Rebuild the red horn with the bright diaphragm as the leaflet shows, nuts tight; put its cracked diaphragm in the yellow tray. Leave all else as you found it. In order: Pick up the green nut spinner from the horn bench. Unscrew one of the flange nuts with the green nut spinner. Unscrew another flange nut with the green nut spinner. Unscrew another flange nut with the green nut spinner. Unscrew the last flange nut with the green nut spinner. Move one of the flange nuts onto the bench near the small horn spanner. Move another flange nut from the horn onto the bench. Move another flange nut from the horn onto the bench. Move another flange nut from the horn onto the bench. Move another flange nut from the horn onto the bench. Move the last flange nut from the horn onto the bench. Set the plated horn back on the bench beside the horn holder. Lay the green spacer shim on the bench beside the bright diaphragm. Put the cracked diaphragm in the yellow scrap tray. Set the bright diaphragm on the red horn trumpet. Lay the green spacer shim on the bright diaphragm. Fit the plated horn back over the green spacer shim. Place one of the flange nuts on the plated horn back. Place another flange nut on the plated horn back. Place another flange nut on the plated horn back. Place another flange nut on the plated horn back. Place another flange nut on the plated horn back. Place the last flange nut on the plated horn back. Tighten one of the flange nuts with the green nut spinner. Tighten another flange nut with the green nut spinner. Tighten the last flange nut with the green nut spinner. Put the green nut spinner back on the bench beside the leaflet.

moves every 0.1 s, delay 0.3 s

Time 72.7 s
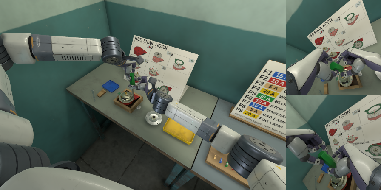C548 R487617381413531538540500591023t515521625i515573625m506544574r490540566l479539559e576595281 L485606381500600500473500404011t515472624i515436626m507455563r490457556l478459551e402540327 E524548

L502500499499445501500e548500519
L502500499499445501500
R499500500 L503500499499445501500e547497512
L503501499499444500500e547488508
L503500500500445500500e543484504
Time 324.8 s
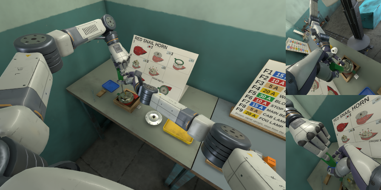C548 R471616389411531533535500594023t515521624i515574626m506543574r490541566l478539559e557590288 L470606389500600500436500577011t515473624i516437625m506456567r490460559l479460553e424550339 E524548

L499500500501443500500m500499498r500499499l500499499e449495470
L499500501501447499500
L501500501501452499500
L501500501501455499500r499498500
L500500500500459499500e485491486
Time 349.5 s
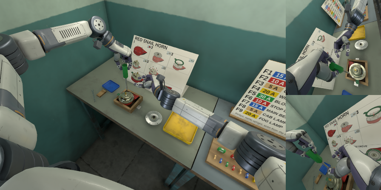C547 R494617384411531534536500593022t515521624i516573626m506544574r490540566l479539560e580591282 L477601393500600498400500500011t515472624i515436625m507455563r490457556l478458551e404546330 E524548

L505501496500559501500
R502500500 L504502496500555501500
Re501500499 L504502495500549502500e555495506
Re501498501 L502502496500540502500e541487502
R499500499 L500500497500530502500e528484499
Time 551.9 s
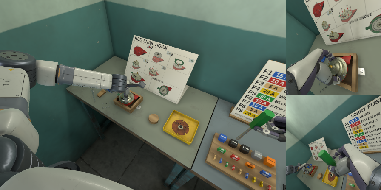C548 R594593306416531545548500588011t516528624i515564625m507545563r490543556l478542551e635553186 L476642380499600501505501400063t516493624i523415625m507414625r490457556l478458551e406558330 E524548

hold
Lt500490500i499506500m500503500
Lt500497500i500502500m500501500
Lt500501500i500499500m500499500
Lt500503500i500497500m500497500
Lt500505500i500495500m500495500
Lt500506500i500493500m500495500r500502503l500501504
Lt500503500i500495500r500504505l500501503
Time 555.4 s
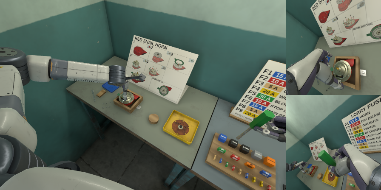C548 R594593306416531545548500588011t514528624i515564625m507545563r490543556l478542551e635553186 L476631380499600501505501400071t515512623i515395624m506456576r490460566l479461560e403554329 E524548

L500498500t500485501i499516501
L498496500t500483500i499518498
L491493498500499501500t500485496i500515494
L482493494500498502500t500489489i501514483
L469496490500497504500t501489484i502511486e481495486
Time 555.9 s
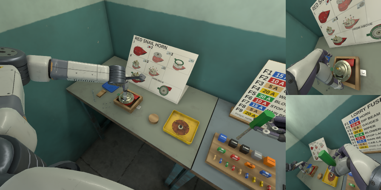C548 R594593306416531545548500588011t515528624i515564625m507545563r490543556l478542551e635553186 L476631380499600501505501400066t515509624i515399624m506457575r490460566l479461560e403554329 E524548

L459502487499496505500t501490487i501510491e476496481
L458512487499495506500t501487493i501509498e480499483
L465523489499495506500t501490498i501512500
L475534493499494507500t501489499i501511500
L482541495498494507500i501505500
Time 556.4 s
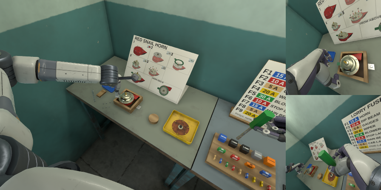C548 R594593306416531545548500588011t515528624i515564625m507545563r490543556l478542551e634553186 L466629377495600501508501400031t516486611i516423609m506457575r490460566l479461560e395553323 E524548

L487541496499495506500t501495500i501503500
L489536497499496505500t500497500
L492526497t499504499i500504498m500500499r500500499l500500499e510508507
L496515498500499502500t500501500i500501500m500499500r500499500l501500500
L499506500t500500499i500501499
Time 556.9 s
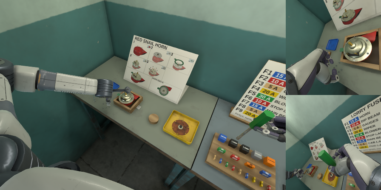C548 R594593306416531545548500588011t515528624i515564625m507545563r490543556l478542551e634553186 L451646372483598497518500402009t517471606i518437608m506457575r490460566l479461560e395557322 E524548

L500502500t501496499i501503499m500500499r500500499l500499499
Lt500499500i500501500m500501500r500500501l500499500
Lt500498499i500502499m500500499r500500499l500500499
Lt500499501i499498501m500500501r500500501l500500501
L500500500500498500500
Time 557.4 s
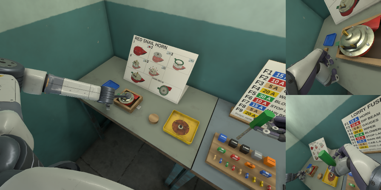C548 R594592306416531545548500588011t515528624i515564625m507545563r490543556l478542551e634553186 L448653372480598496520500402007t517470606i518439607m506456574r490460566l479461559e398560324 E524548

L501500501500496500500l500500501
L501502501500493500500
L501504501500490500500
L501508501500490500500
Rt503513497i502489497 L501512501500494500500
L500512501500497500500
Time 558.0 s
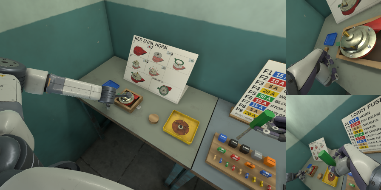C548 R594592306416531545548500588011t515528624i515564625m507545563r490543556l478542551e635553186 L449653372480598495526500403005t517468606i518439608m506457574r490460566l479461560e399560325 E524548

L500509500
L500504500
hold
hold
hold
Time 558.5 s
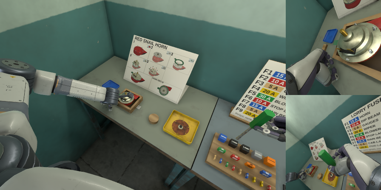C548 R594593306416531545548500588011t516529624i516565625m507545563r490543556l478542551e634553186 L449658372481598493536500407005t517468606i518439608m506457574r490460566l479461560e403563327 E524548

hold
L500501500
Rt500512497i501488497
hold
Li500499501
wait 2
Lt500495500i500504501
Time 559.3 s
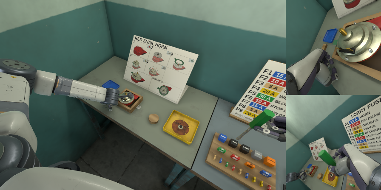C547 R594592306416531545548500588011t515529624i515565625m507545563r490543556l478542551e635553186 L449659372481598493536500407005t517468606i518439607m506457574r490460566l479461560e403564327 E524548

Li500505500
hold
Lt500498500i501505500
Li501505500
Lt500504500
Lt500502499i499500500
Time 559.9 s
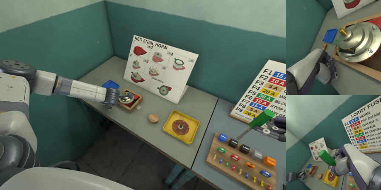C548 R594593306416531545548500588011t515529624i515565625m507545563r490543556l478542551e635553186 L449659372481598493536500407000t518463607i518443608m506457574r490460566l479461560e403563327 E524548

Lt500497498i500502499m500500498r500500498l500500498
Li500502499m500500497r500500497
Lm500500497r500500497l501500497
Lm500500497r500500497
L499501500m500500497r500500497l501499498
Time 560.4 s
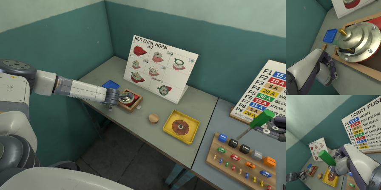C548 R594593306416531545548500588011t515529624i515565625m507545563r490543556l478542551e634553186 L449659372481598493535500406000t517464606i519446607m506457573r490460565l478461559e403564327 E524548

Lm500500497r500500497l500500498
Lm500500497r500499498l500500498
L499500500
L499498500
L500495500r499499499l500499499
L500492500t501498499
L500488499
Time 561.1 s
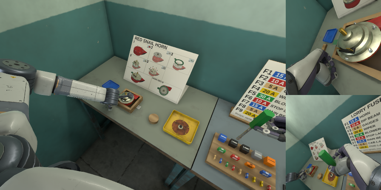C548 R594592306416531545548500588011t515529624i515565625m507545563r490543556l478542551e634553186 L449659372481598493535500406000t517464606i519446607m506456567r490459560l479460554e403563327 E524548

L499487498m500500501r500500501l500500501
L499491498
hold
hold
hold
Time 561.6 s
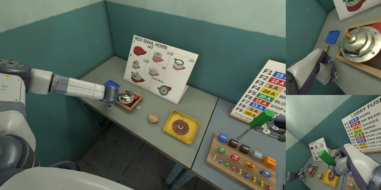C548 R594592306416531545548500588011t515529624i515565625m507545563r490543556l478542551e634553186 L449654372481598493535500406000t518464606i519446608m506456567r490459560l478459554e401562326 E524548

L501497500500501500500
L502493500500504500500
L504484500500511500500e491489495
L508475499500519500500e486485491
L513466499500529500500e481483486
L519463499500536500500
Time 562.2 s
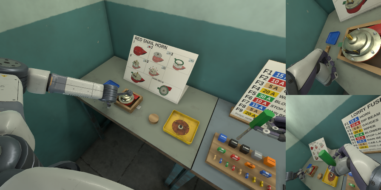C548 R594592306416531545548500588011t515529624i515565625m507545563r490543556l478542551e634553186 L449651371480598494532500405000t518464606i519446608m507456568r490459560l478460555e400561325 E524548

L528469499500540500500
L536477500500541500500
L544490501500541500500
L548500501500540500500e513494513
L542509501500537500500t500497499l501500500
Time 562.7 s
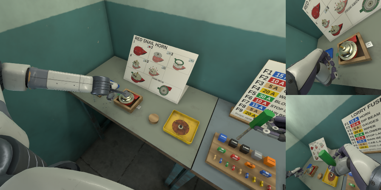C547 R594592306416531545548500588011t515529624i515565625m507545563r490543556l478542551e635553186 L459635372480598506474500403000t518464606i519446608m507456568r490459560l478460555e391553319 E524548

L532515500500531499500i501503499m500500499r500500499
L517516500499521499500l501500499
L507513500499511499500t500496498
L501507500500504500500l500500499
L500503499500501500500i500502499
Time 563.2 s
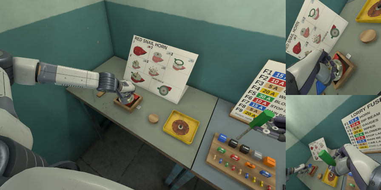C548 R594593306416531545548500588011t515529624i515565625m507545563r490543556l478542551e634553186 L479638372487598517422500437000t518464607i519446608m507456567r490459560l479459555e396552324 E524548

Lt500497499
Lm500500501r500500501l501500501
hold
L501502500
L502506500
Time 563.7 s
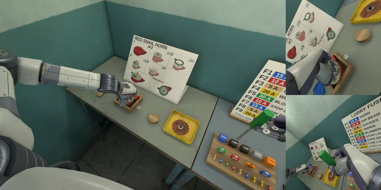C548 R594593306416531545548500588011t515529624i515565625m507545563r490543556l478542551e634553186 L480640372488598517418500443000t517464607i519446608m507456567r490459559l478460554e398552325 E524548

L503509500
L502509500
L500507501
L499505500
L500504500
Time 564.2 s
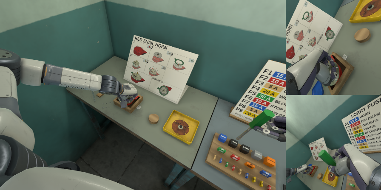C548 R594593306416531545548500588011t515529624i515565625m507545563r490543556l478542551e635553186 L481643372488598517418500442000t517464607i519446608m507457568r490459560l479460555e399553326 E524548

hold
L500502500
hold
L499502500
hold
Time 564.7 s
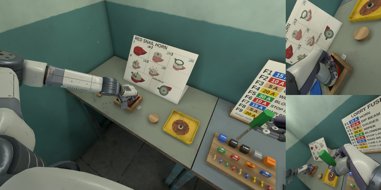C548 R594593306416531545548500588011t515529624i515565625m507545563r490543556l478542551e635553186 L481645373488598517418500442000t517464607i519446608m507457568r490459560l479460555e400555326 E524548

L500502500
hold
hold
hold
Lt501498499
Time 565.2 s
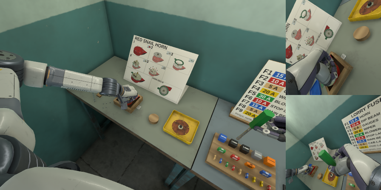C548 R594593306416531545548500588011t515529624i515565625m507545563r490543556l478542551e635553186 L481646373488598517418500442000t517464607i519446608m507457568r490459560l479460555e400555327 E524548

Lt500499500i500501500
Lt500501500i500499500
Lt500504500i500496500
Lt500506501i500494500
Lt500503500i499493500m500500503r500500502l500500502
Lm500500505r500502503
Lr500502503
Lm500500503r500501503l500500502
hold
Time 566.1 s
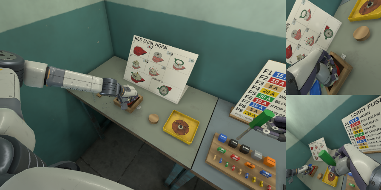C548 R594593306416531545548500588011t515529624i515565625m507545563r490543556l478542551e635553186 L481646373488598517418500442005t517468607i519440608m507457570r490459561l479460556e400555327 E524548

Lm500500501
Lr500499501l500501501
hold
L500498500
L500494500500499500500m500500501l501501501
L497487500500495500500
L493480500500490500500
L484475500500482500500
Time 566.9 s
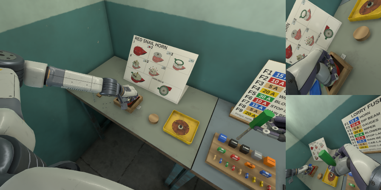C548 R594593306416531545548500588011t515529624i515565625m507545563r490543556l478542551e635553186 L481646372488598517418500442006t517468607i518438608m507457574r490460566l478461559e400555327 E524548

L474475499500475500500e484494487
L460482499500471500500e480496482
L451491499500469500500e479498480
L448503499500468501500e482501482
L453512499500469501500e490503489
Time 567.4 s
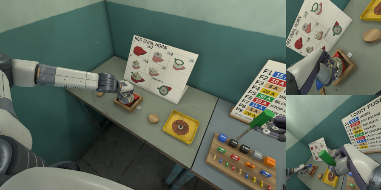C548 R594593306416531545548500588011t515529624i515565625m507545563r490543556l478542551e634553186 L475636372485598513434500425006t517468607i518438608m507457574r490459566l479461560e395553322 E524548

L463524500500468501500
L473533500500469500500
L482537500500473500500
L486534500500477501500
Rt500511497i502487496 L491525500500484501500
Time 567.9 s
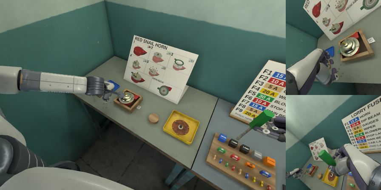C547 R594593306416531545548500588011t515529624i515565625m507545563r490543556l478542551e635553186 L451638371480598503485500401006t517468607i518438608m507457574r490459566l479461560e388554316 E524548

L496515500500491500500
L499506500
hold
L500500500
hold
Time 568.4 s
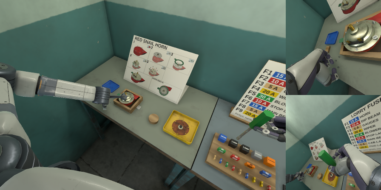C548 R594593306416531545548500588011t514529624i515564625m507545563r490543556l478542551e635553186 L444653371480598496520500402006t517468607i518438608m507457574r490459566l479461560e394560321 E524548

hold
L500504501500501500500
L501508501500502500500
L501512501500503500500e505502504
L501512501
Rt502512497 L501509501
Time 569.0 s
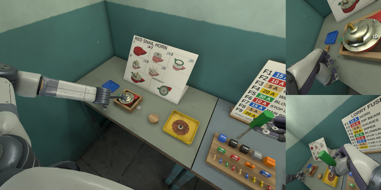C548 R594593306416531545548500588011t514528624i515564625m507545563r490543556l478542551e635553186 L444655371480598496520500402006t517468607i518438608m507457574r490459566l479461560e395560321 E524548

L500506500
hold
hold
hold
Lt500495499i500505500
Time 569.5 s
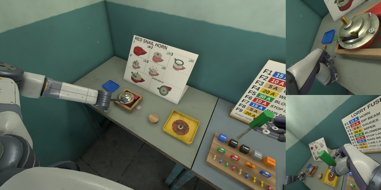C548 R594593306416531545548500588011t514529624i515564625m507545563r490543556l478542551e634553186 L445659372480598497517500402005t517468607i518439608m507457574r490459566l479461560e397562323 E524548

hold
L500501499t500496500
Li500504500
Lt500499500i500504500
Lt500499500i500504500
Lt500497500i500504500
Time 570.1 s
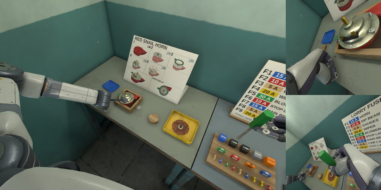C548 R594593306416531545548500588011t514528624i515564625m507545563r490543556l478542551e635553186 L445659372480598497517500402000t517464606i518443607m507457574r490459566l479461560e396562323 E524548

Lt500500498i500501499m500500499
Lt501498498i501502499m500500497r500500497l500500498
hold
Lt501496498i501503499m500500497r500500497l501500497
Li500503499m500500497r500500497
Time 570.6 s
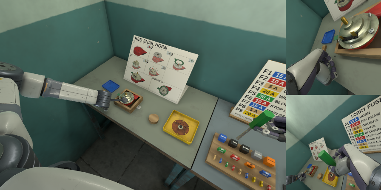C547 R594593306416531545548500588011t514528624i515564625m507545563r490543556l478542551e635553186 L445659372480598497517500402000t517463607i519446608m507457574r490459566l479461560e396562323 E524548

Lt500496499m500500497r500500497l500500497
Lm500500497
hold
L499499500m500499498r500499499l500499499
L499497500
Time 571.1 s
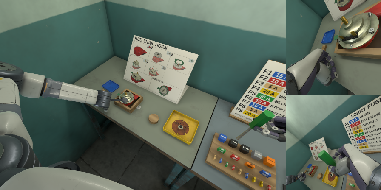C547 R594593306416531545548500588011t514528624i515564625m507545563r490543556l478542551e635553186 L445659371480598497517500402000t518464606i519446607m507457569r490460561l479461556e396562323 E524548

L500494501
L500490500
L499487498
L498488498
Rt503512497 L499494499
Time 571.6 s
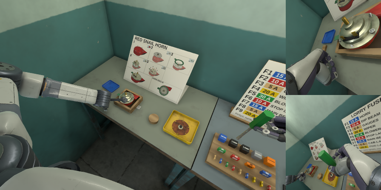C548 R594593306416531545548500588011t514528624i515564625m507545563r490543556l478542551e635553186 L445658371480598496518500402000t517463607i519446608m507456567r490459560l479460554e396561322 E524548

hold
hold
hold
L500497500500502500500
L500494500500505500500
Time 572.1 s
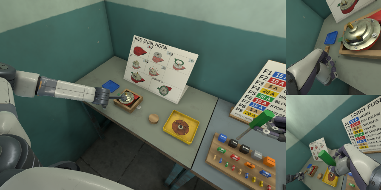C547 R594593306416531545548500588011t515528624i515564625m507545563r490543556l478542551e635553186 L444654371480598496518500402000t517463607i519446608m507456567r490459560l479460554e394560321 E524548

L503488500500512500500
L505482499500522500500
L508477499500534500500
L509475498500541500500
L509474499500543500500
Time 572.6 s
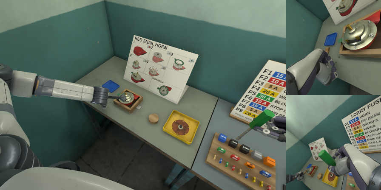C548 R594593306416531545548500588011t516528624i515564625m507545563r490543556l478542551e635553186 L445651371479598498510500400000t517463607i519446608m507456567r490459560l479460554e392558319 E524548

L509476499500542500500
L511481500500538499500
L513486500500534499500
L513489501500532500500
Rt500512497i502488497 L516492501500531500500e504494508
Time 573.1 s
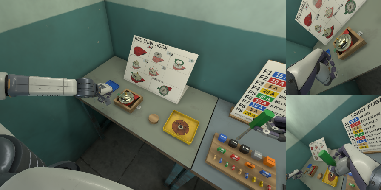C547 R594593306416531545548500588011t516528624i515564625m507545563r490543556l478542551e635553186 L449639371482598511445499417000t517463607i519446608m507456567r490459560l479460554e381553307 E524548

L519496501500531500500e509494514
L522498501500532500500e512498518
L522502501500533500500e516505519
L523503502500535500500e517512519
L522506501499536500500e520517521
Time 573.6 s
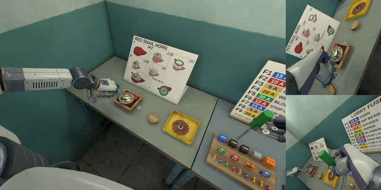C547 R594593306416531545548500588011t515528624i515564625m507545563r490543556l478542551e635553186 L457634372491598519408500460000t517463607i519446608m507456567r490459560l479460554e382551308 E524548

L519511500499536499500e522516522
L513514500500533499500
L508513500500524499500
L504509500500513500500
L501505500500505500500
